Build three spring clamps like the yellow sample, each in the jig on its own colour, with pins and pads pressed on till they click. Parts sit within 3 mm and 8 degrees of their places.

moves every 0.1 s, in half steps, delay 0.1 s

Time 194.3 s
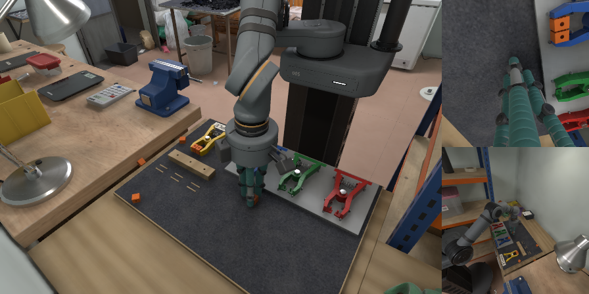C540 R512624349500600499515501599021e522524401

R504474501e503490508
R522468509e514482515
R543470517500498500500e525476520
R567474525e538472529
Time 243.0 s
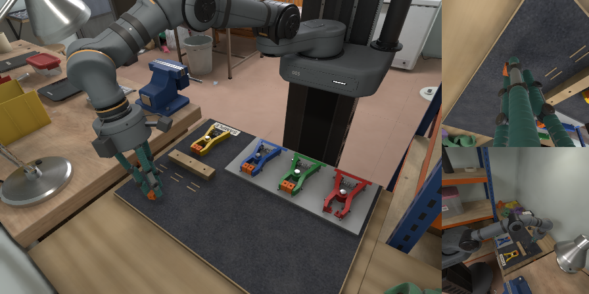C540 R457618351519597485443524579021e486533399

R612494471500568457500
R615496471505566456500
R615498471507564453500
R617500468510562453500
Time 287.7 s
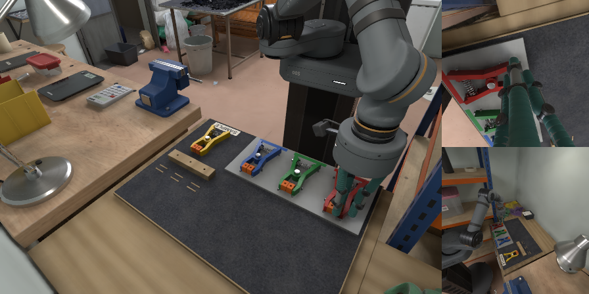C540 R559619333500600498485498401021e550514383

R500508500
R500508500
R500504500
hold
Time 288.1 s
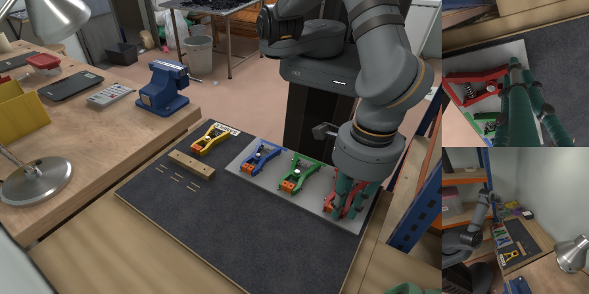C540 R559621334500600498485498401021e550515383

hold
R500506500
R500510500
R500516500
R500520500e500514497
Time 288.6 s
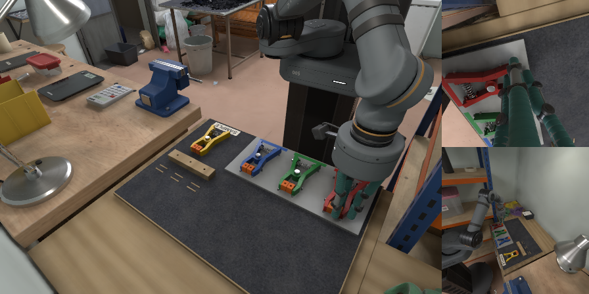C540 R559621334500600498485498401021e550515383

R500526500e499520499
R500528500
R500530500
hold
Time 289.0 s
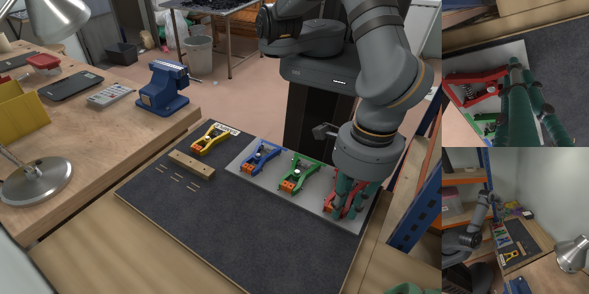C540 R560621334500600498485498401021e550516383

hold
R500516500
R500504500501500499510
R500500500501500499508
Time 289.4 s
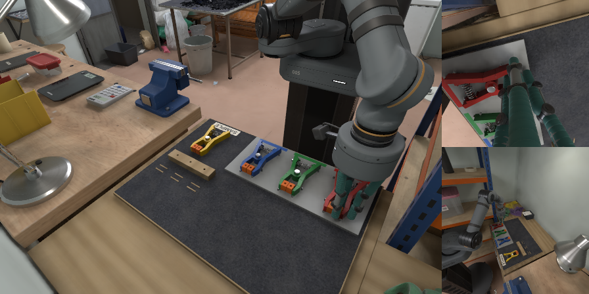C540 R560621334500600498485498401021e550516383

hold
hold
hold
hold
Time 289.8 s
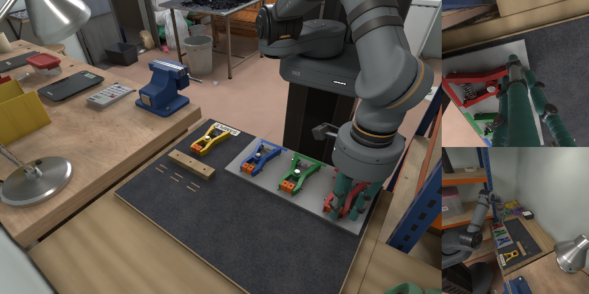C540 R560621334500600498485498401029e550516383

R500488500
R500474500
R500466500
R497460500
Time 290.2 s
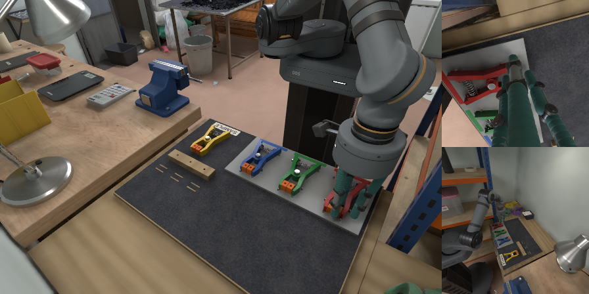C540 R560619334500600498485498401029e550514384

R485452508
R474442517500500500540
R462430525501500501540
R456420528501500501540
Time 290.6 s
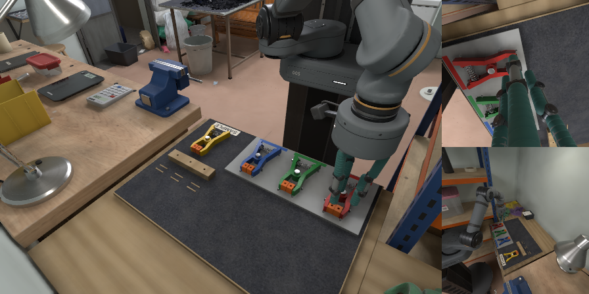C540 R557608335500600498485498401030e547508389

R459424525501500501540
R463430523503500500537
R470446519
R478462513
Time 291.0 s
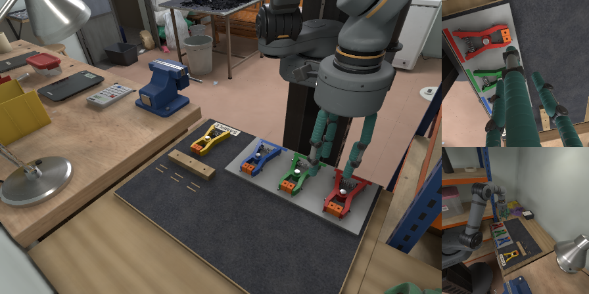C540 R548591341500600498485498401061e542500398

R489480506
R497494503
R500500500
hold
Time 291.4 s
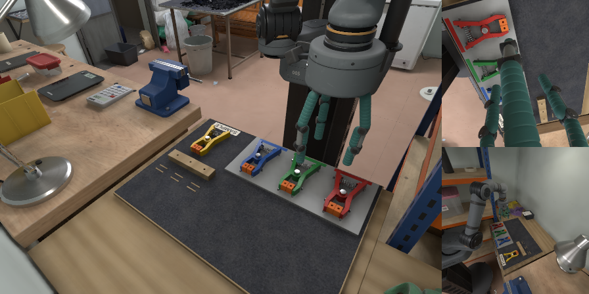C540 R545586343500600499485499401080e541498400

hold
hold
hold
hold
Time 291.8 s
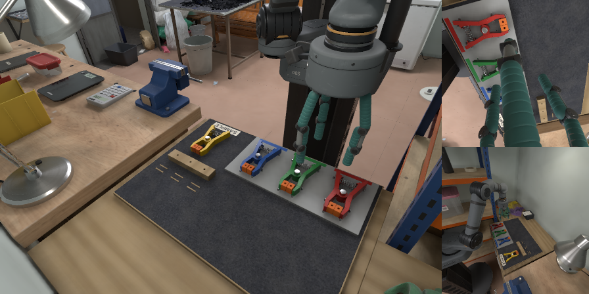C540 R545586343500600499485499401080e541498400

hold
hold
hold
hold
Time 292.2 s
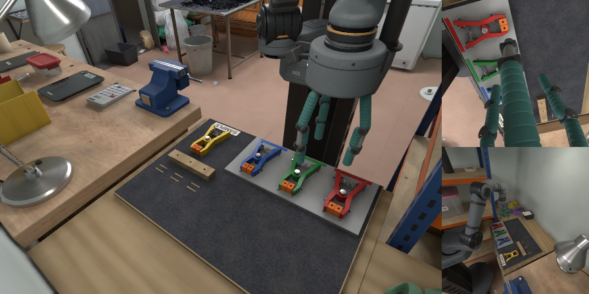C540 R545586343500600499485499401080e541498400

done
